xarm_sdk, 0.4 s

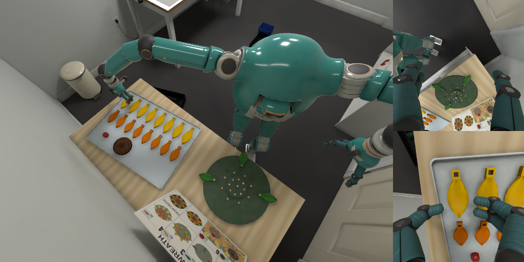R 129 -817 821, 0 -1 -100, 32 95 -1, 50, tips 0 -34 131, 12 33 132, -12 33 132. L 359 223 1059, 0 1 -100, 93 36 0, 126, tips 0 75 145, 12 -74 147, -12 -74 147. Base. Camera 640 -198 1711, -40 -14 -90, -24 97 -5
right.set_servo_cartesian([128.7, -816.5, 820.6, -179.3, 0.0, 161.4])
right.set_gripper_position(337)
right.move_thumb(0.0, -34.2, 130.8)
right.move_index(11.5, 32.9, 132.0)
right.move_middle(-11.5, 33.1, 131.8)
left.set_servo_cartesian([358.7, 223.4, 1058.6, -180.0, -0.5, 111.4])
left.set_gripper_position(850)
left.move_thumb(0.0, 75.1, 145.4)
left.move_index(11.5, -74.1, 146.5)
left.move_middle(-11.5, -74.1, 146.5)
base.move(0.0, 0.0, 0.0)

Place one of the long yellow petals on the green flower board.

right.set_servo_cartesian([122.7, -816.2, 803.8, -179.3, 0.0, 161.9])
right.set_gripper_position(336)
right.move_thumb(0.0, -34.5, 131.3)
right.move_index(11.5, 32.5, 132.1)
right.move_middle(-11.5, 33.4, 132.3)
